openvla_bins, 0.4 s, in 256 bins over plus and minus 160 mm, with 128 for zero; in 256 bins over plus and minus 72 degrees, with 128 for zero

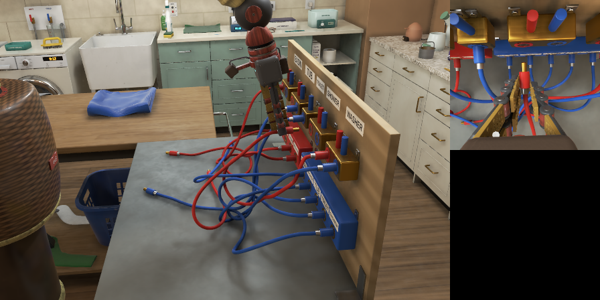R 135 -60 1013, 27 86 43, 8 43 -90, 16. Base. Camera 664, -4 -90 -44

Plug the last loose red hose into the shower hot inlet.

133 126 128 128 128 129 1 128 128 128
